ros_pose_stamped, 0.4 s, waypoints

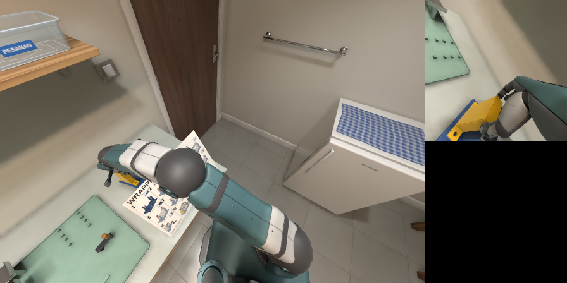R 204 700 167, 13 -1 -99, 4 100 -1, 37, tips 16 11 124, 15 81 125, 7 45 63. Base. Camera 12 189 803, 59 13 -80, 21 -98 0
pose: {position: {x: 0.2038, y: 0.7001, z: 0.1674}, orientation: {x: 0.019, y: 0.998, z: -0.005, w: 0.066}}
gripper: {position: 0.0369}
thumb: {thumb_x: 0.0158, thumb_y: 0.0111, thumb_z: 0.1243}
index: {index_x: 0.0152, index_y: 0.0811, index_z: 0.1254}
middle: {middle_x: 0.0067, middle_y: 0.0448, middle_z: 0.0630}
base: {forward: 0.0000, left: 0.0000, turn_left: 0.000}

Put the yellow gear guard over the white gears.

pose: {position: {x: 0.2061, y: 0.6989, z: 0.1622}, orientation: {x: 0.018, y: 0.998, z: -0.004, w: 0.066}}
gripper: {position: 0.0217}
thumb: {thumb_x: 0.0148, thumb_y: 0.0221, thumb_z: 0.1233}
index: {index_x: 0.0162, index_y: 0.0707, index_z: 0.1247}
middle: {middle_x: 0.0067, middle_y: 0.0448, middle_z: 0.0635}
